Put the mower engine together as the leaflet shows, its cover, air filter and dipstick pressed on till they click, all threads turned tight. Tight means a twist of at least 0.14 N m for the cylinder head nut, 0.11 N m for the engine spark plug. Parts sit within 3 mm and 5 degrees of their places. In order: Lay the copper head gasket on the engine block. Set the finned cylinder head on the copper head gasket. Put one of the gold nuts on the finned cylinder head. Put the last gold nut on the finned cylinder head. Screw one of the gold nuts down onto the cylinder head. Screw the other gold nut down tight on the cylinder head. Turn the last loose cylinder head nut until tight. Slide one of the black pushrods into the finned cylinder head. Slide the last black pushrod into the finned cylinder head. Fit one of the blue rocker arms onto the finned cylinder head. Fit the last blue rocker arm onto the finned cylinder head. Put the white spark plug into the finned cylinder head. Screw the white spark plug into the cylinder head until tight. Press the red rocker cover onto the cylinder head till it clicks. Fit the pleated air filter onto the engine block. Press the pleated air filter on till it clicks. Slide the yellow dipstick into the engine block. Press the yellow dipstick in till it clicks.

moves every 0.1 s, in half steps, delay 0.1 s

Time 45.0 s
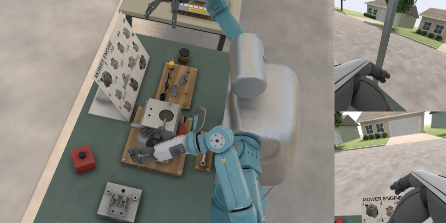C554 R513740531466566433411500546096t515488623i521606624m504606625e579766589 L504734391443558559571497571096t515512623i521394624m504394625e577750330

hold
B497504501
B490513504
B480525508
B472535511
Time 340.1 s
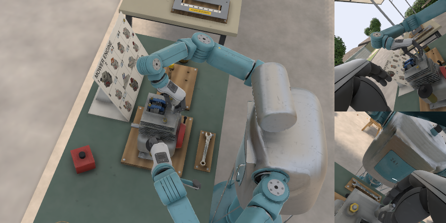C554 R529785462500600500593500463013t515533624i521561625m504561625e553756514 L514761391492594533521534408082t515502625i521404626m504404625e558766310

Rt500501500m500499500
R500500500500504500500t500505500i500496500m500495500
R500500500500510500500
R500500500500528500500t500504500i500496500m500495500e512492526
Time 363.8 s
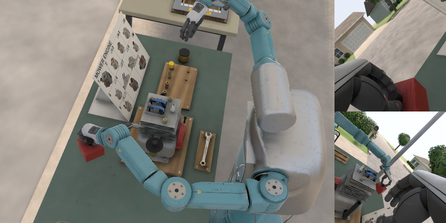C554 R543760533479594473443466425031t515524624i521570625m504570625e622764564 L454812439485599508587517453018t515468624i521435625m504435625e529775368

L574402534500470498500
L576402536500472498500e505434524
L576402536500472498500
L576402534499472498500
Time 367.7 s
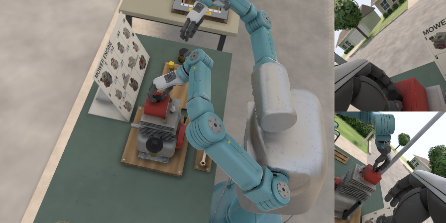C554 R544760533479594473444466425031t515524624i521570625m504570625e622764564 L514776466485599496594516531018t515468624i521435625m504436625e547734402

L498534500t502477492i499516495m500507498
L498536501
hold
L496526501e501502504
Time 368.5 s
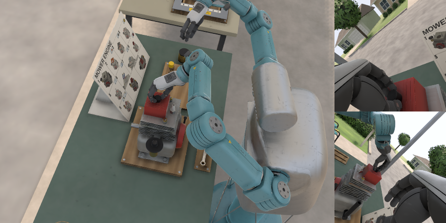C554 R544760533479594473443466425031t515524624i521570625m504570625e622764564 L515776466485599497594515531018t515467624i521434625m504435625e548734402

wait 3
Lt501488497i500508498m500503499
Lt500500499i500501500m500501500
Lt500501500i500499500m500499500
Lt500501500i500498500m500498500
Lt500501500i500498500m500497500
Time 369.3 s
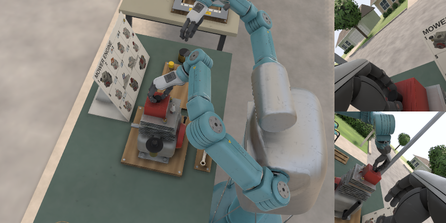C554 R544760533479594473444466425031t515524624i521570625m504570625e622764564 L514776466485599496594515531021t515470624i521433626m503435625e548734402

Lt500502500i500497500m500497500
Lt500511500i500492500m500492500
Lt500513500i500494500
Lt500514500
Lt500512501m501499500
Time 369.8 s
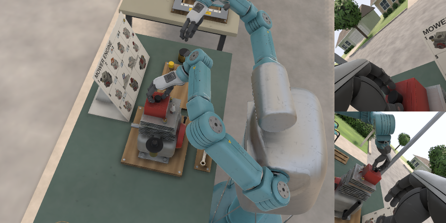C554 R543760533479594473443466425031t515524624i521570625m504570625e622764564 L514776465485599496594515531034t515475624i521426626m503427625e548733402

Lt500510501
hold
L501498502500500500500
L501484502
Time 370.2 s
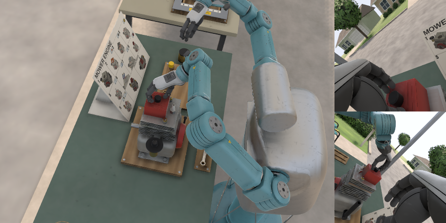C554 R543760533479594473443466425031t515524624i521570625m504570625e622764564 L514776465485599496594515531042t515482624i521426626m504426625e548733402

L501470502
L500464500t500496500
L500472498t500494500
Lt500494500
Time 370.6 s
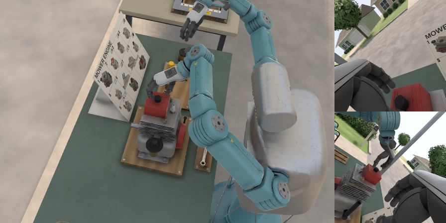C554 R544760533479594473443466425031t515524624i521570625m504570625e622764564 L514770466485599496594515531045t515486625i521426626m504426625e549732402

hold
hold
hold
R503518513503504505500t500494500i500506500m500506500 L500496484500512502500
R506538528508510510500t500489500i500512500m500512500 L499492463500524502500
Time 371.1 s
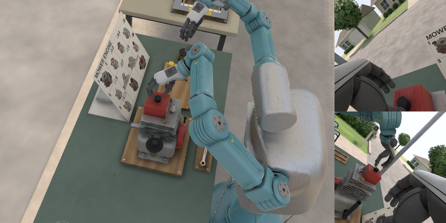C554 R544760533479594473443466425031t515524624i521570625m504570625e622764564 L514769466485599496594515531041t515481625i521426626m504426625e550731402

R510558544513516515500t500484500i500516500m500516500 L498490438501538504500
R513574557516518518500t500485500i500514500m500514500e569544494 L500492422501548506500e468488365
R513588567515522516500e570548490 L501492408501556506500e475500344
R514592571513524513500 L501490402501562506500e485518330
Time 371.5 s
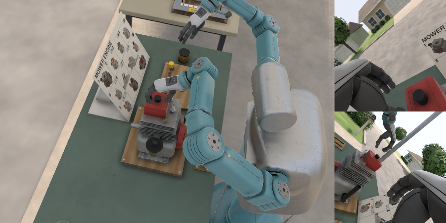C554 R545772543467593484439466428061t515509625i521586625m504585625e634771563 L514767454481598501598519505041t515481625i521426626m504426625e543728381

R514596573513526507500 L500490397501564506500
R511596575510526502500 L500490395501564506500
R511596575506524499500 L498492397501564504500
R511594577503524497500 L496492396503564505500
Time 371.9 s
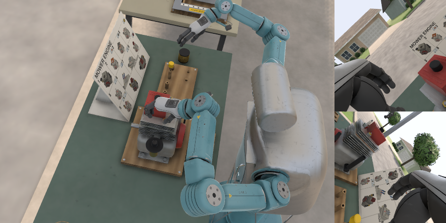C554 R547793559460591499429468438070t515504625i521589625m504589625e647778560 L514765432478597512588525460041t515481625i521426626m504426625e543736344

R511594577503526497500e519516490 L496492396503562503500
R511592575503526497500 L495490398503562503500e561568399
R509588568505524497500 L495490406505558503500e557554425
R508580562505520497500 L496490415505552503500
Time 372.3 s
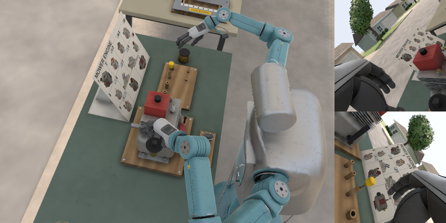C554 R550813576462592508418470451070t515504625i521589625m504589625e651781558 L514763411483596523559529425041t515481625i521426626m504426625e554753317

R508568551505516497500 L495492427503544503500
R505556540504514499500 L495494441504538501500
R503544523 L498496456502530500500
R500534508502504500500 L499498469500520500500
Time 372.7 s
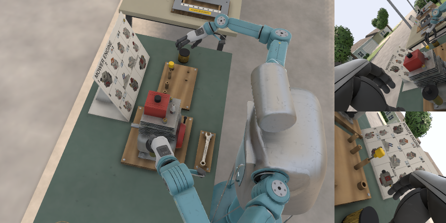C554 R551829588465592515412473462070t515504625i521589625m504589625e650782558 L514761395490594532530534411041t515481625i521426626m504426625e561760309

R500518502 L500500484500510500500
L499500496
R500500500
hold
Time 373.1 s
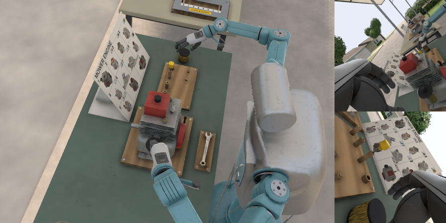C554 R551833589465592517411473463070t515504625i521589625m504589625e650783558 L514760391492594534521534409041t515481625i521426626m504426625e561762308

L500500500
hold
R500508498
R500520498
R502530500
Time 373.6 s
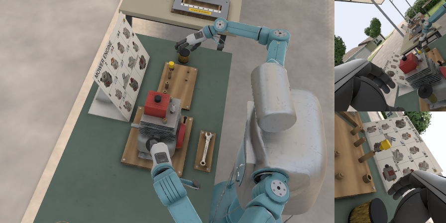C554 R552835589465592517411473463070t515504625i521589625m504589625e650783558 L514761391492594533522534409041t515481625i521426626m504426625e561762308

R502534500
R502532500500498498500
R500526500
R500518500
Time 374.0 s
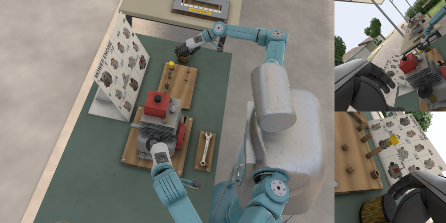C554 R552841589466592517411474462070t515504625i521589625m504589625e648784559 L514760391492594533522534409041t515481625i521426626m504426625e561762308

hold
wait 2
Rt500505500i500495500m500495500
hold
Ri500495500m500495500
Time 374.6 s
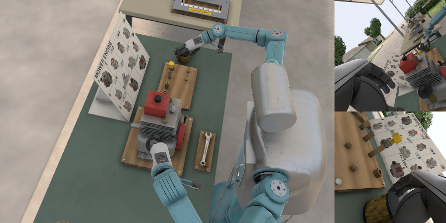C554 R552843589466592517411474462068t515505625i521588625m504588625e648784559 L513761391492594533522534409041t515481625i521426626m504426625e561762308

Rt500504500i500495500m500495500
Rt500504500i500495500m500495500
Rt500504500i500495500m500495500
Rt500504500i500495500m500495500
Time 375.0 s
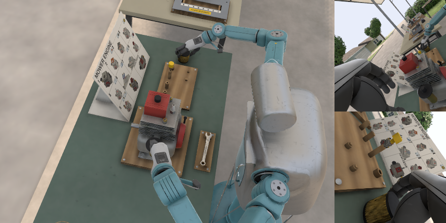C554 R552843589466592517411474462055t515510625i521581625m504581625e648784559 L513761391492594533522534409041t515481625i521426626m504426625e561762308

Rt500504500i500495500m500495500
Rt500499500i500499500m501500500
Rt501506500i500498500m500499500
Rt501512499i500494499m500497499
Rt501517498i500491499m500495499
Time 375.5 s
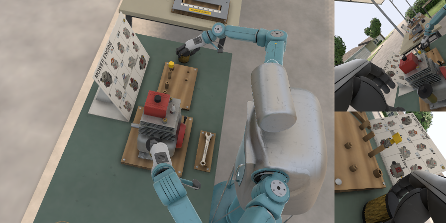C554 R552843589466592517411474462051t515512625i521577625m504578625e648784559 L513761391492594533522534409041t515481625i521426626m504426625e561762308

R500492500i500490499
R500476500t501516498i500488499m500493499
R500466500i499488498
R500466500
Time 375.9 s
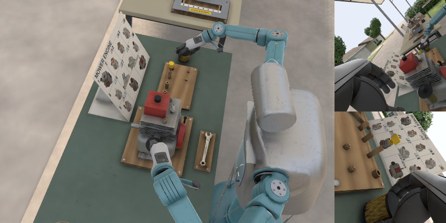C554 R552841589466592517411474462047t515514625i521576626m504577625e648784559 L513761391493594533522534409041t515481625i521426626m504426625e561762308

R500476500t501517497
hold
R500498500
hold
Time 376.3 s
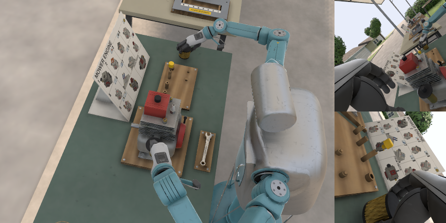C554 R552835589466593517411474462047t515514625i521576625m504576625e649783558 L513761391492594533522534409041t515481625i521426626m504426625e561762308

hold
R490484483
R479466466
R466450451
R457438438
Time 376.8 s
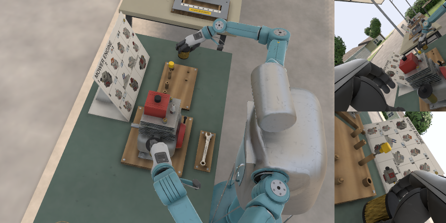C554 R550832585466592517411474462047t515514624i521576625m504576625e650781558 L513761391493594533522534409041t515481625i521426626m504426625e561762308

R450428426e484484507
R447424420
R448424418
R448430414t500518498i500490499
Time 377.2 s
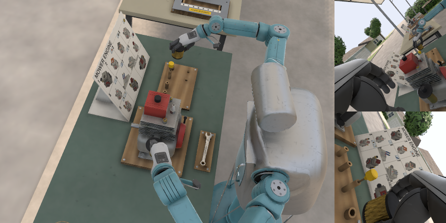C554 R539817570466592517411474462047t515514624i521576625m504576625e646777560 L514760391492594533522534409041t515481625i521426626m504426625e561761308

R450436408
R451440402
R454444401
R454446401
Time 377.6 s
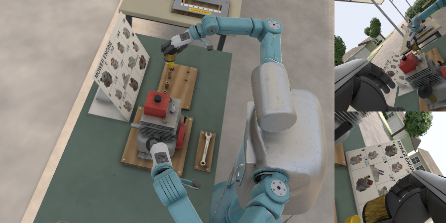C554 R529803550466592517411474462047t515514625i521576626m504576625e636773563 L514761391493594533522534409041t515481625i521426626m504426625e561762308

R454446401
R454444399
R459444396e405458492
R465446395e407450484
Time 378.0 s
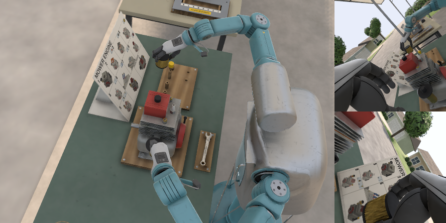C554 R518791529466592517411474462047t515514625i521576626m504576625e618767564 L513761391492594533522534409041t515481625i521426626m504426625e561761308

R476446394500500500500e412448473
R483446391e414448465
R487446390500500500500e417444458
R487446390
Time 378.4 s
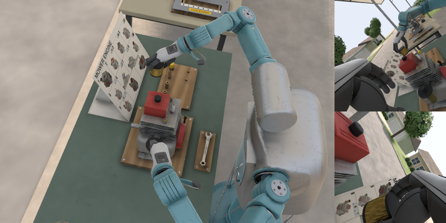C554 R513779505466593517411475462047t515514625i521576626m504576625e599756559 L514761391492594533522534409041t515481625i521426626m504426625e561762308

R489444391500500500500
R489448391
R492458385e434440421
R497472382e440446414
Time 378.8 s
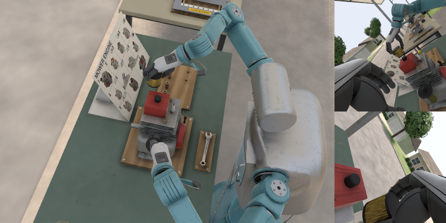C554 R510767481467593518411475462047t515514625i521576626m504576625e581744545 L514760391492594533522534409041t515481625i521426626m504426625e561762308

R504488380500500500500e443458410
R507510383e449468412
R508542395
R509570410
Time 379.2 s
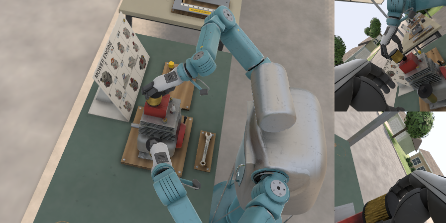C554 R510765455467593518410476463047t515514625i521576626m504576625e569734526 L513761391493594533522534409041t515481625i521426626m504426625e561762308

R507584426
R506582438
R508570450e472520454
R507558461
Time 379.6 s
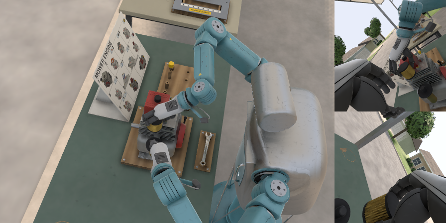C554 R512781438467593518411476463047t515514625i521576626m504576625e559737512 L513761391493594533522534409041t515481625i521426626m504426625e561761308

R504544474
R501534488
R501518496
hold
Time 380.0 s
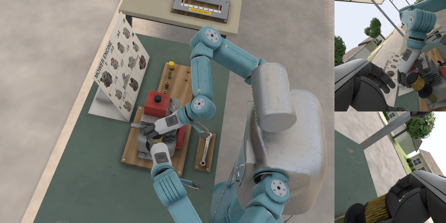C554 R513791432467593518411475463047t515514625i521576626m504576625e556741506 L513761391492594533522534409041t515481625i521426626m504426625e561762308

R500500500
R500500500500500498500
hold
hold
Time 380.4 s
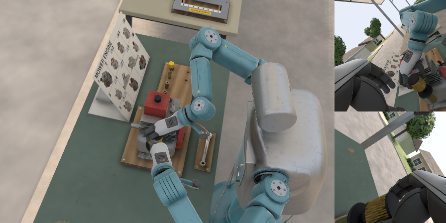C554 R513792432468593518410476463047t515514625i521576626m504576625e555741505 L513760391492594533522534409041t515481625i521426626m504426625e561762308

R500506500
R500512502498500500500
R500516502
R500516500498500500500
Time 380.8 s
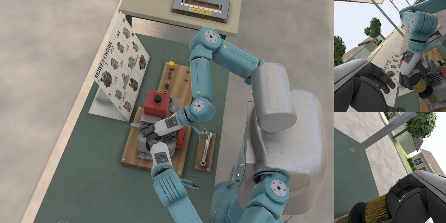C554 R513794432468593517410476463047t515514625i521576626m504576625e555742506 L513761391492594533522534409041t515481625i521426626m504426625e561762308

R500514498
R500514500
R500514500
R500514500
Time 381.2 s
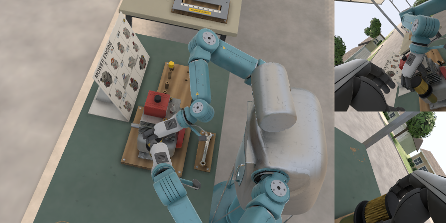C554 R513797432468593517410476463047t515514625i521576626m504576625e554744506 L514761391492594533522534409041t515481625i521426626m504426625e561762308

R500508500
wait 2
Rt500509499i500495499m501497499
Rt500501500i500500501m500499500
Rt500499500i500501500m500501500
Rt500499500i500501500m500502500
Rt500498500i500502500m500502500
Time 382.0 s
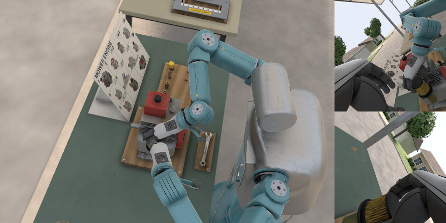C554 R513799432468593517410476463051t515512625i521578626m504578625e554745506 L514761391493594533522534409041t515481625i521426626m504426625e561762308

Rt500498500i500503500m500503500
Rt500492500i500509500m500508500
Rt500494500i500508499
Rt500497500
hold
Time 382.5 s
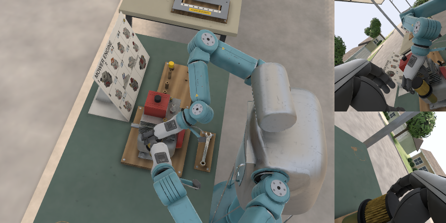C554 R513799432468593517410476463065t515506625i521586626m504586625e554745506 L513761391492594533522534409041t515481625i521426626m504426625e561762308

R500490500
R500470500e510478502
R496454499497502497500t500501500
R490448498494502490500
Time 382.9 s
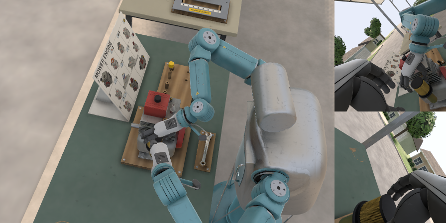C554 R513794432468593516410476463065t515506625i521587625m504586625e555743506 L513761391493594533522534409041t515481625i521426626m504426625e561762308

R478458497490502483500
R468480497485502476500
R466498496484502472500
R468502495486502474500
